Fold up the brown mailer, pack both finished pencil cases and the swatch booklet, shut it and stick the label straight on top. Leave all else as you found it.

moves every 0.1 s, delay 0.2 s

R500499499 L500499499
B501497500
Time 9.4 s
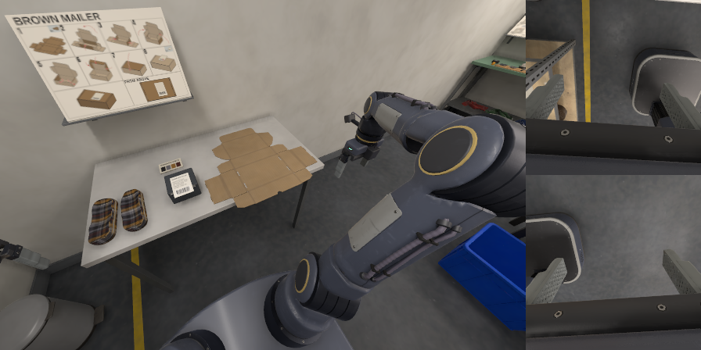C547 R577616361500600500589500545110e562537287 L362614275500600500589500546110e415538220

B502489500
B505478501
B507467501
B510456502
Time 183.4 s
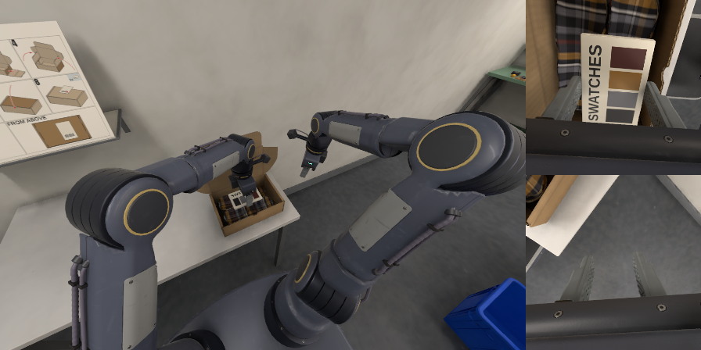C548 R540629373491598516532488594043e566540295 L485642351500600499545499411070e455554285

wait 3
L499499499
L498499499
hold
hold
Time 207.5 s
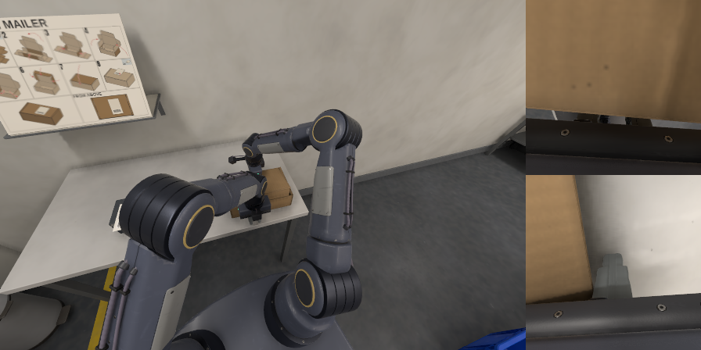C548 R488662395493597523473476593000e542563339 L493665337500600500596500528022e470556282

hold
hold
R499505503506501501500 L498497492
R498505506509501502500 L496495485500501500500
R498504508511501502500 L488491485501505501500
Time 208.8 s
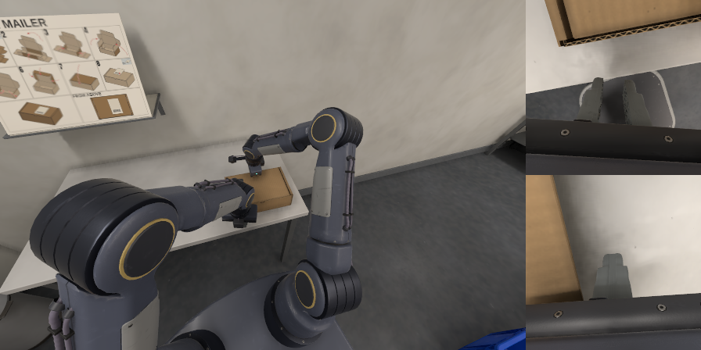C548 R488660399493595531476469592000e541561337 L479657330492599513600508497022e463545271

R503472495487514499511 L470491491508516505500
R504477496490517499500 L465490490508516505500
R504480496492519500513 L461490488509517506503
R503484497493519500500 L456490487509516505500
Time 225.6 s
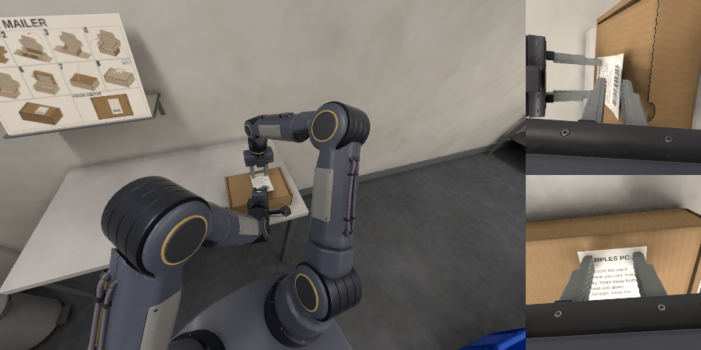C548 R496647382502600494597500525044e539554331 L503642358512540591510591459016e470551276

L506500476
L507504475500500500497
L508508480
L507514487
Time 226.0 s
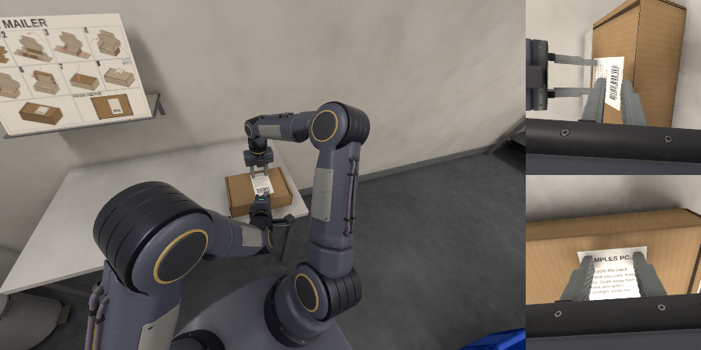C548 R496647382502600494597500525044e539554331 L505642350512540591510591459016e473549272

L505521493500500500496
L501522500
L499519506
R501504494 L498512507
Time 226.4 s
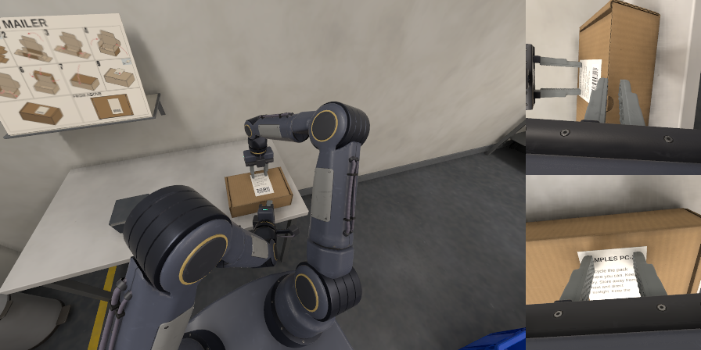C548 R496647382502600494597500525044e539554331 L507650347512540591510591459012e478554275

R503504486500500500500
R505505478
R506505474500500499500
R506505473499500499500
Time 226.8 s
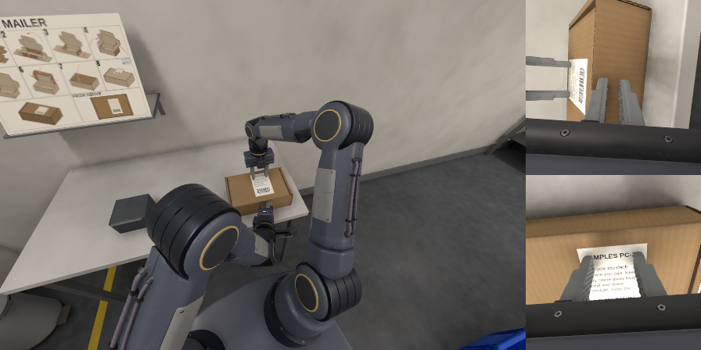C548 R497647378501600496597500525044e541551328 L507653348512540591510591459012e480556278

R507505472499499499500
R507505471
R507505469498500499500
R507504471498500499500
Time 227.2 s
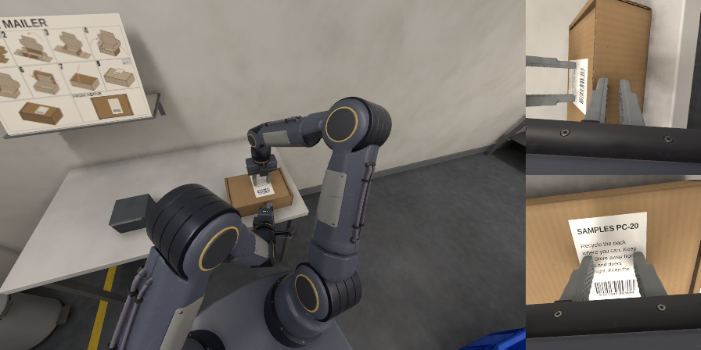C548 R500648369501600498597500525044e544547322 L507653348512540591510591459012e479556278

R508504472
R506504477
R503504486
hold
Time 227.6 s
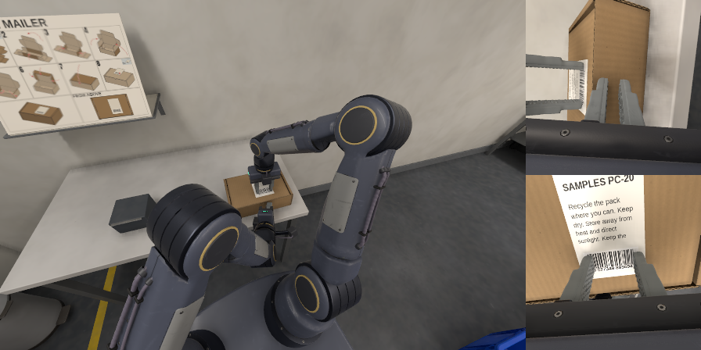C548 R502648361500600498597500525044e547544316 L507653348512540591510591459012e479556278

hold
hold
R501492497 L492496493
R502480499499499499507 L485492485e488490495
R504466505 L480488480e483485492
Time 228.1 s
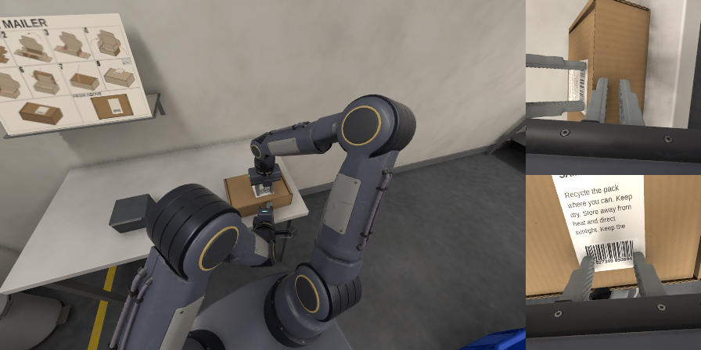C548 R502648360501600497597500525044e547544316 L507653348512540591510591459012e479556277

R510460510500500500519 L477485480500500500514e481483490
R520458516 L472481484
R528461519500500500507 L468477489500500500536
R531468519 L463471493
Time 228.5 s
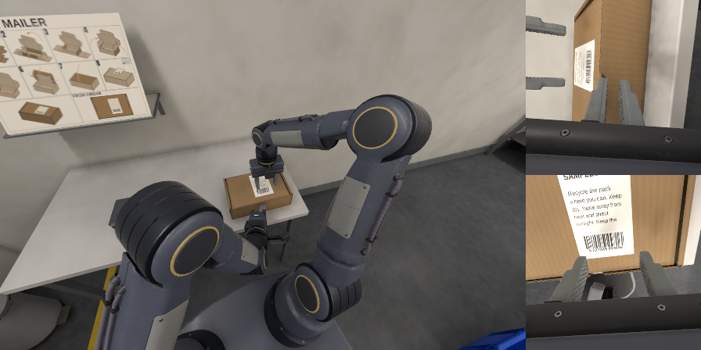C548 R505635363501600497597500526063e551541310 L498648341512540591510591459013e471549273

R526479514 L463468496500500500526
R515489508500500499500 L468471500
R506495502 L475476502
L487487502
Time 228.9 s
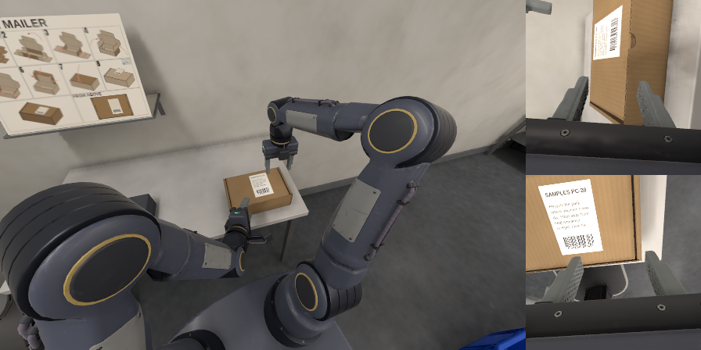C548 R517623370501600497597500526070e554541307 L484636338512540591510591459060e455539263

L495495500
R500500499
hold
hold
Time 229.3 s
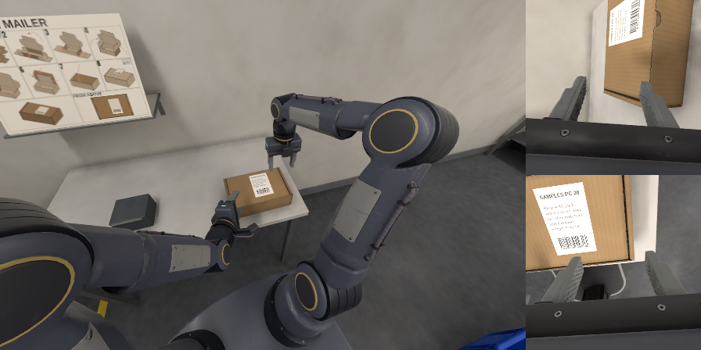C548 R518623370501600497597499526070e554541307 L479631339512540591510591459060e450538259

hold
L500500500
R499499499 L501500500
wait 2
R499499498
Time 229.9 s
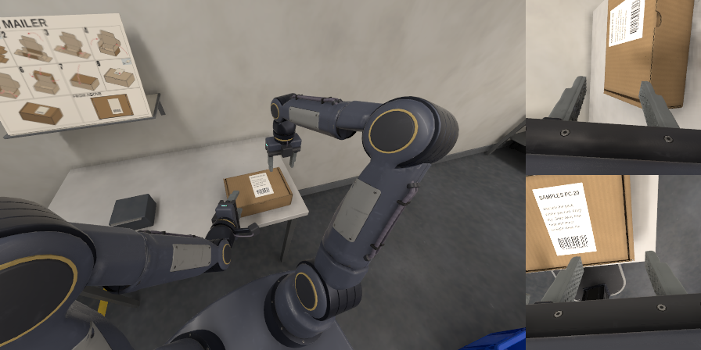C548 R517623370502600497597499526070e554541307 L479632340512540591510591459060e451538260

hold
hold
hold
hold
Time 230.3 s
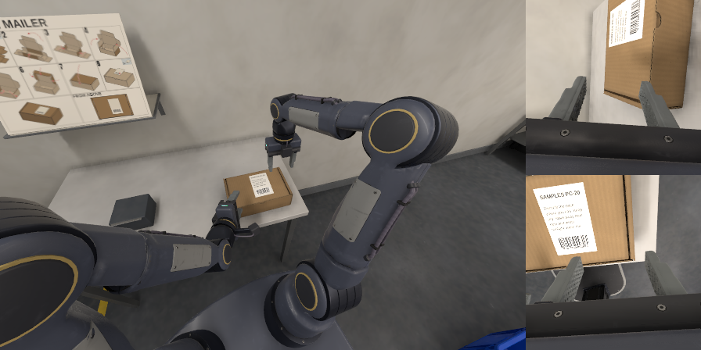C548 R517623370502600497597499526070e554541307 L479632340512540591510591459060e451538260

hold
hold
hold
hold
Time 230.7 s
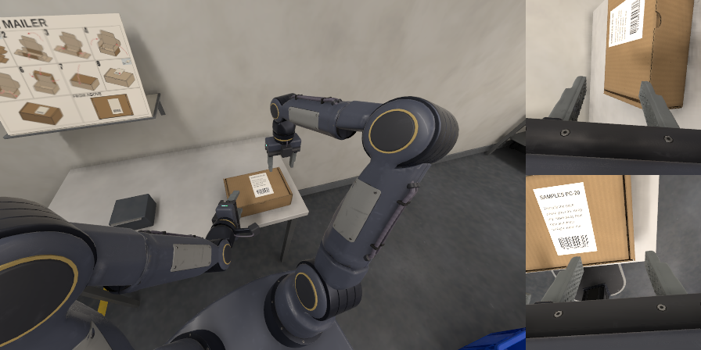C548 R517623370501600497597499526070e554541307 L479632340512540591510591459060e451538260

done
